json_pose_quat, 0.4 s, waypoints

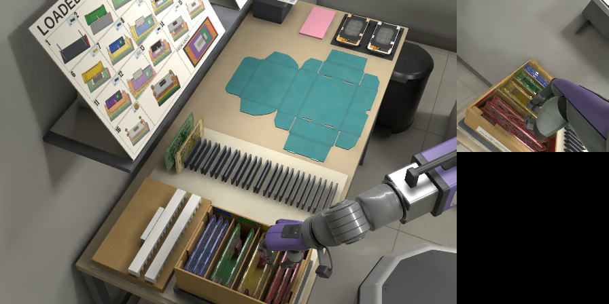R 378 527 143, 1 2 -100, 93 36 1, 14, tips 15 34 121, 23 62 123, 7 64 123, -7 29 65, -17 31 56. Base. Camera 90 1018 1205, 42 -48 -77, -76 -65 0
{"arm": {"position": [0.378, 0.527, 0.143], "rotation": [0.003, -0.567, -0.823, -0.011], "gripper": 0.014, "thumb": [0.015, 0.034, 0.121], "index": [0.023, 0.062, 0.123], "middle": [0.007, 0.064, 0.123], "ring": [-0.007, 0.029, 0.065], "little": [-0.017, 0.031, 0.056]}, "base": [0.000, 0.000, 0.000]}

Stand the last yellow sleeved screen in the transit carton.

{"arm": {"position": [0.477, 0.488, 0.156], "rotation": [0.000, -0.570, -0.821, -0.009], "gripper": 0.016, "thumb": [0.015, 0.032, 0.122], "index": [0.024, 0.063, 0.123], "middle": [0.006, 0.063, 0.123], "ring": [-0.008, 0.030, 0.077], "little": [-0.018, 0.032, 0.066]}}
